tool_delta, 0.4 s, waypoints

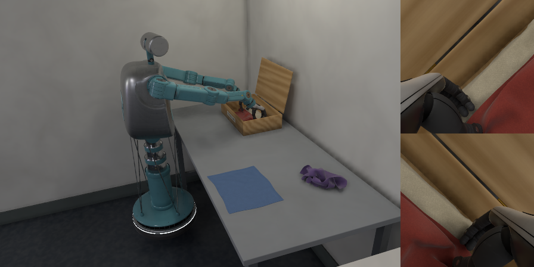R 314 924 2003, 0 100 0, 96 0 28, 22, tips 15 29 124, 21 66 125, 4 66 125. L 250 925 2220, 0 100 0, -96 0 -28, 23, tips 15 -28 124, 21 -66 125, 4 -66 125. Base. Camera 963, -4 44 90, 100 8 0

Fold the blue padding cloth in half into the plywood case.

R500498490500500500501t500499500i500500500m500501500 L500501489500500500499t500501500i501499500m500501500 B500500500
